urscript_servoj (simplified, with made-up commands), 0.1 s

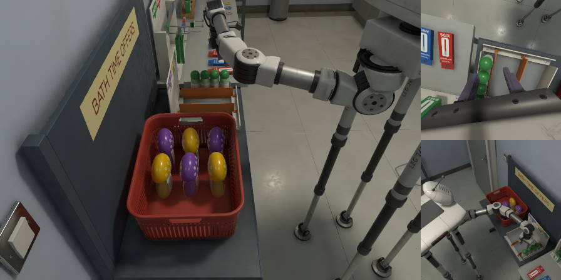R joints 29 95 84 69 78 95 75, 478 -568 199, -17 -2 -99, -10 100 -1, 53. Torso joints 652. Base. Camera 909 552 839, -22 -70 -68, -95 33 -2
servoj([0.5100, 1.6636, 1.4631, 1.2064, 1.3579, 1.6553, 1.3042])
rq_move(131)
set_torso([0.652])
set_base([0.000, 0.000, 0.0000])

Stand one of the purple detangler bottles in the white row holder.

servoj([0.3535, 1.6708, 1.4438, 1.3626, 1.3407, 1.6494, 1.1968])
